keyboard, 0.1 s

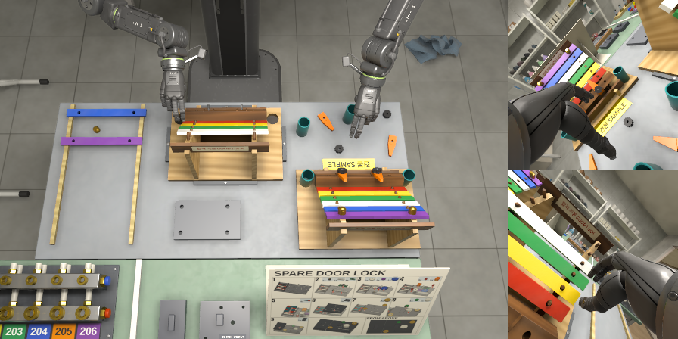R -198 1083 554, 1 89 -46, 3 -46 -89, 36, tips 12 15 105, 20 63 105, 5 64 106, -8 34 56, -17 33 50. L 290 1095 538, 0 99 -10, 19 10 98, 81, tips 13 11 103, 20 -89 104, 6 -90 105, -8 -33 56, -18 -33 50. Base. Camera 1246, 0 94 34, 100 0 0

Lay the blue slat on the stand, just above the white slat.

R> a22 f7 w6 i2 x1
